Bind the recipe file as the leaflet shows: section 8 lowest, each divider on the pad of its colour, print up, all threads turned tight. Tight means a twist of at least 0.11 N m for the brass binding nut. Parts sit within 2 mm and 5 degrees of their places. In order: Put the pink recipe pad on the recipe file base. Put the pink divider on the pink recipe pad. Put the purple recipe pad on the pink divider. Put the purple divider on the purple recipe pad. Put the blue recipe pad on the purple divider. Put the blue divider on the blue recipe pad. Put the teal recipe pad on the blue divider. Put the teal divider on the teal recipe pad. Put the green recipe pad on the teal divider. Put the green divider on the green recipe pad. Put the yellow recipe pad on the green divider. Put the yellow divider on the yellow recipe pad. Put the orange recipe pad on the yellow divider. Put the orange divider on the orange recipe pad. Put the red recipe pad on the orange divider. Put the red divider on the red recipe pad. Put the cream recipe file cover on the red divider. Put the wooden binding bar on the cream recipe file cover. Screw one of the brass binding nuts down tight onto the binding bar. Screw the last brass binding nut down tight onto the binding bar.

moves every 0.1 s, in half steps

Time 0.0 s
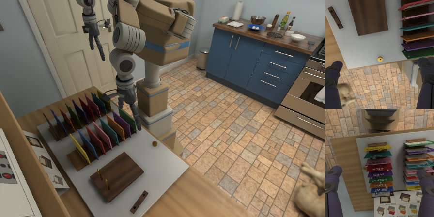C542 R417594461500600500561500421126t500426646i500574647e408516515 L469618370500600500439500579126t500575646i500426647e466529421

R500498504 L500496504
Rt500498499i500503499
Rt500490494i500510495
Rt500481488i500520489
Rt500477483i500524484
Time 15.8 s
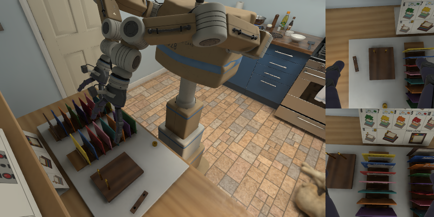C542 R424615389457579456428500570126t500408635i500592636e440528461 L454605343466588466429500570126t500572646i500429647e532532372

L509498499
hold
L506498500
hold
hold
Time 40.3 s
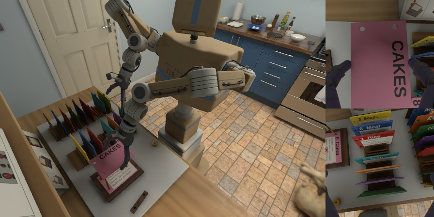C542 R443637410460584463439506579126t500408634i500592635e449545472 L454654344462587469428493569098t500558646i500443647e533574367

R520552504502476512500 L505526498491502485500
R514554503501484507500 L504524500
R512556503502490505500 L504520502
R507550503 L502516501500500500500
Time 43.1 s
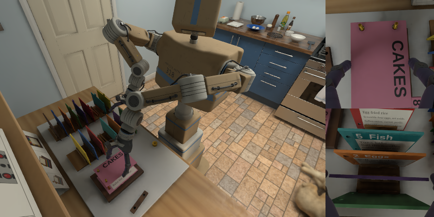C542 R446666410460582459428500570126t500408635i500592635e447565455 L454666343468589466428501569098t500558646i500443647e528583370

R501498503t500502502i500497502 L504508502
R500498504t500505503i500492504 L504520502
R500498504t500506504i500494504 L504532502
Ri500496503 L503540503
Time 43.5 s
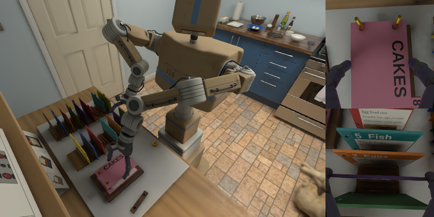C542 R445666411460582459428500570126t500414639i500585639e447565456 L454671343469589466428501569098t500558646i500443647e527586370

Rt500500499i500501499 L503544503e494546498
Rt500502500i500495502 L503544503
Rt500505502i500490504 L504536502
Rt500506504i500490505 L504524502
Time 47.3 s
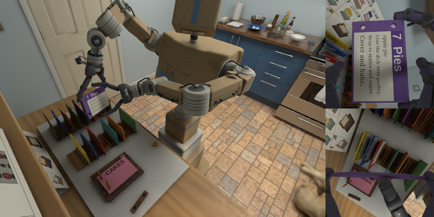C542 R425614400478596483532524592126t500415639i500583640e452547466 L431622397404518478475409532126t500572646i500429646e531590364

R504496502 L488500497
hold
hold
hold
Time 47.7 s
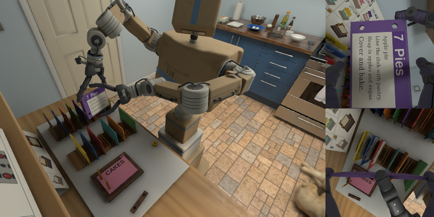C542 R425614400478596483532524592126t500415639i500583640e452547466 L429622397404518478476409532126t500572646i500429646e530589365

hold
hold
R503500503
hold
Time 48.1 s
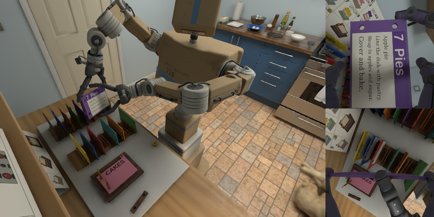C542 R425614400477596483532524592126t500415639i500583640e452547466 L429623397404518478476409532126t500572646i500429646e530589365

hold
hold
L504498500501502503500t500488500i500512500
L505498498500504504500
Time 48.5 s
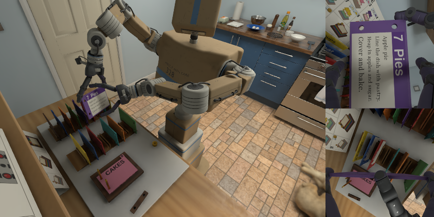C542 R425614400478596483532524592126t500415639i500583640e451547466 L430623397404517478476408532120t500569647i500432647e530589365

Lt500490500i500511500
Lt500495500
Lt500503500i500504500
Lt500501501i500509501
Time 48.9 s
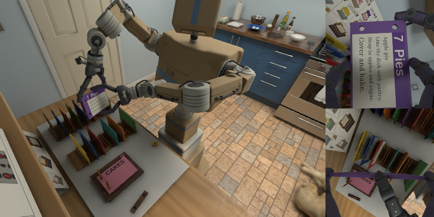C542 R425614400478596483532524592126t500415639i500584640e451547466 L430623397403516480478408532102t500561647i500442647e531587365

hold
Lt500495500i500511501
Lt500495500
Lt500495500i500510500
Li500511500
Li500510500
Lt500498500i500508501
Lt500499500i500506501
Rt500504502i500494503 Lt500498500i500508501
Rt500501501i500498501 Lt500496501i500511501
R503496503t500499499i500501499
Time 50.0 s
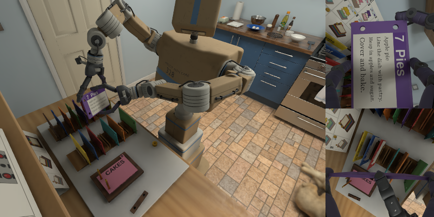C542 R425614400478596483532524592126t500414639i500584640e452547466 L430623397403516480478408532098t500559647i500444647e531587365

Rt500497498i500503498
R501496503t500496497i500504497
R501496503 Lt500495500
R503492503i500503498 Li500509500
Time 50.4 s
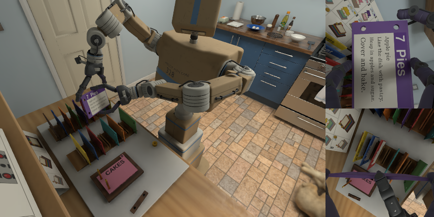C542 R425613400478596483532524592126t500410636i500588637e452547466 L430623397403516480478408532098t500560647i500445647e531587365

R501476509t500498499i500503498
R498464516 L503498497
R496466526t500499499i500502499 L511506483497500492500
R492480536501496503500e496482531 L520514461493502484500
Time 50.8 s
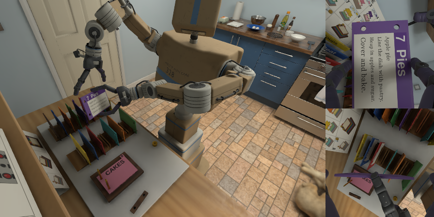C542 R423608404477596482532524592126t500408635i500591635e452545469 L431624394404519479474409534098t500560646i500446647e532587364

R480506539503482510500 L532528431487506473500e541484456
R467532538504468517500 L541536409485508464500t500495501i500507501e552472452
R454544538504462521500 L547542394482506458500
R451544536504460521500 L549544395481506456500
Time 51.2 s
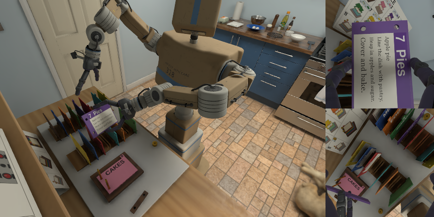C542 R415615411470593479507524597126t500408634i500591635e446543479 L440633374411541480455423545098t500560646i500445647e542583354

R448542537505460524500e450524542 L551546391480508453500i500509501
R448540537504460523500e446534543 L549546397479508450500
R446540536504460521500e450534544 L542544407478508448500t500495501
R446542538504460521500e451538547 L537544420477510445500
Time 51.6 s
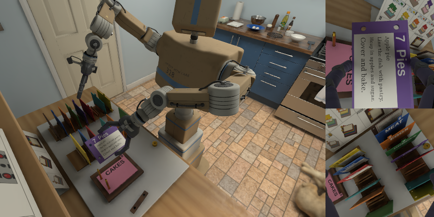C542 R403624418463589472474519595126t500408634i500591635e435549490 L449644353430567477435452559098t500560646i500446647e548577351

R446540538504460523500e449550551 L526542441477510445500
R446542536504460523500e448562554 L518538460476508447500
R446542536504462523500e452566554 L515532474477508450500
R449542535504464521500e460564555 L512528481479508455500
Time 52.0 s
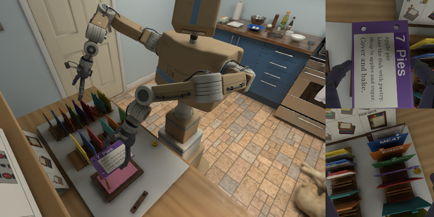C542 R391633425458583463446510584126t500408634i500591635e424560502 L454653344457585469428488568098t500560647i500446647e537575361

R457548532505466519500e467566549 L508526490486504471500
R463556526504470517500e473566545 L506526496492502484500
R475562518501478513500e481556531 L505522498
R485566511501486509500 L506520500
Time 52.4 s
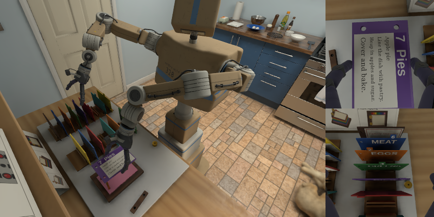C542 R383646430457579457430501571126t500408634i500591635e419573512 L454659343466588465429500570098t500560647i500446647e530578368

R495558507500492504500 L506516500
R500542504 L504514502
R503524503 L504508502
hold
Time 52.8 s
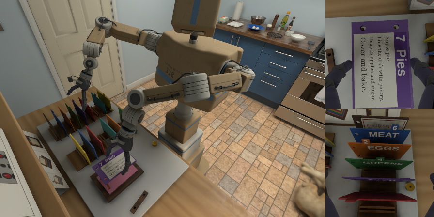C542 R382655431457579456428500570126t500408634i500591635e417579513 L454662343466587465429500570098t500560647i500446647e530580368

hold
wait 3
R503496497
R503494497 L504496500
hold
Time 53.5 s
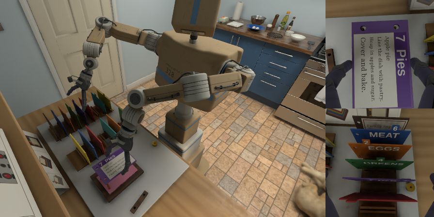C542 R382654430457579456428500570126t500408634i500591635e417579513 L454662343466587465429500570098t500560647i500446647e530580368

hold
L506498500
hold
R504502500 L504498500
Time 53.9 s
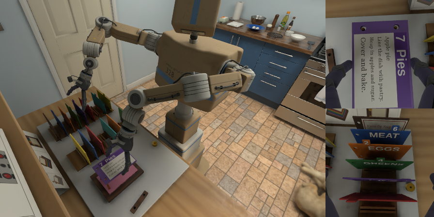C542 R382654430457579456428500570126t500408634i500591635e417579513 L455662343466587465429500570098t500560647i500446647e530580368

R504514500 L504500500498500499500
R504528502 L504502500
R502540501 L504506500
R502540501 L504510500
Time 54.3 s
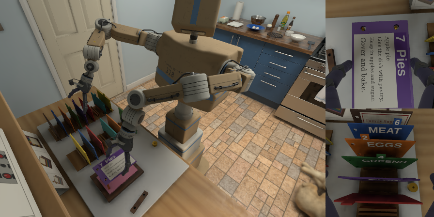C542 R382660430457579456429500570126t500408634i500591635e416582512 L455663343467587464429501570098t500560647i500446647e529581368

R504530500 L504512500
R504518500499498502500 L506510500
hold
R504498502
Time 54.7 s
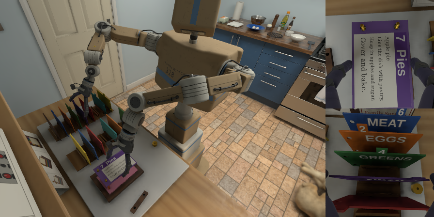C542 R382666430457579456428500569126t500408634i500591635e416584511 L455666342467587464428501570098t500560647i500446647e529583368

hold
hold
Rt500511508i500488508 L504514502
L504532502
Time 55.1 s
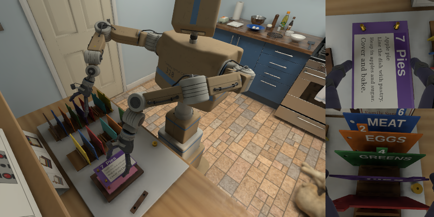C542 R382665430457579455428500569126t500411636i500589637e416584511 L455667343467587465429501570098t500560647i500446647e529583368

Rt500500501i500498501 L504548502
Rt500501500i500496502 L504556500e490558503
Rt500505501i500490504 L504550500e496560498
Rt500507503 L506538500
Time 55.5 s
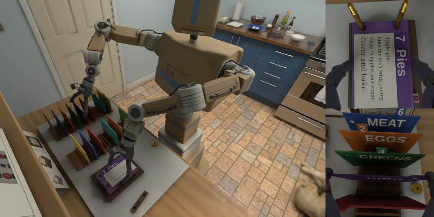C542 R382666430457579455428500569126t500415639i500584640e416584511 L455678343467587465428501570098t500560647i500446647e528593368

R504496500t500507504i500490505 L506520500
hold
Rt500506503
hold
hold
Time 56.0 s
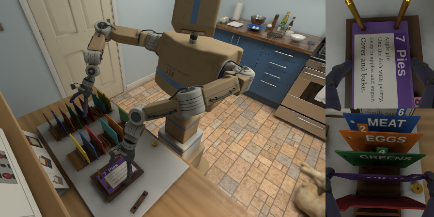C542 R382665430457579455428500569126t500416640i500584641e416584511 L455681343466587465429501570098t500560647i500446647e528595368

R504482500 Lt500497500i500504500
R504466500 Lt500499500i500500501
R502454501 Lt500502500i500498500
R502446501 L504492502t500504500i500496500
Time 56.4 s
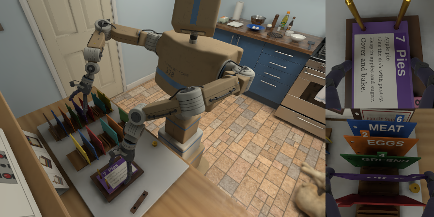C542 R382660430457579455428500569126t500416640i500583641e416582512 L455681343466587465429501570101t500561646i500444647e528595368

R503432499 L504472502t500510500i500488500
R503414499 L504448502t500510500i500485500
R504396500 L504414500499498502500t500506500
R507388499501502498500 L504388506502498505500
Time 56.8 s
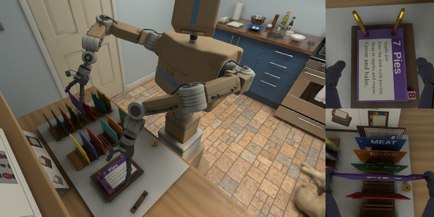C542 R382643430457578455428500569126t500416640i500583641e418575514 L455671342466587464428501570126t500572646i500430647e529588367

R521394487500514494500 L502378520508496516500
R539408473499526487500 L499384534514494529500
R557434456498540480500 L496400546519492542500
R569460448495548474500e530450404 L494416556523490548500
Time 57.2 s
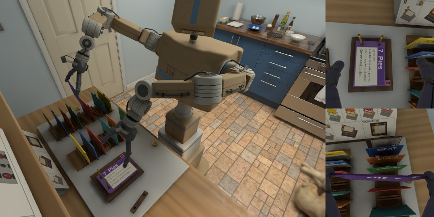C542 R389625426457582461441508580126t500416640i500583641e422563506 L453647349450581469427481566126t500572646i500428647e539575359

R574474446496550472500e543446401 L492424562526490552500
R570476451495550474500e553448407 L490428563524490553500
R570476451493550474500e554460410 L490430567524490553500
R570476451493550474500t500506503i500492503e557470413 L488436573526490554500
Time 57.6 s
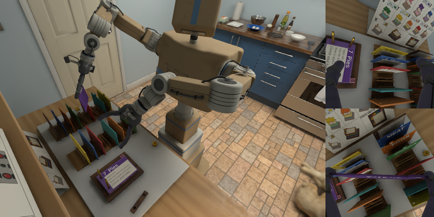C542 R404620415462589473478519596126t500416640i500583641e433553487 L450631363425562477438444554126t500572646i500429647e549575351

R570476451494550472500e562476417 L482448586524492553500
R567478452496548472500e563484420 L476462602521492550500
R561478456495544476500e561490430 L470480615519492542500
R557480461494540478500e555498438 L465496622516492535500
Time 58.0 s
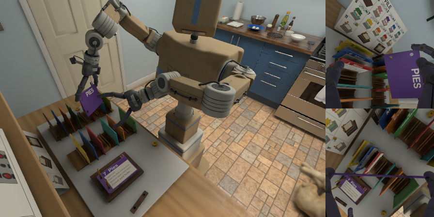C542 R418616404472594482517523596126t500416640i500583640e446548471 L444622383409535480459418539126t500572646i500429647e543581354

R541486473496530483500e540506454 L462500599512496524500
R528490483498520488500e527506466 L458496571506498517500
R514494493498510495500 L460494535503498510500
L463498511
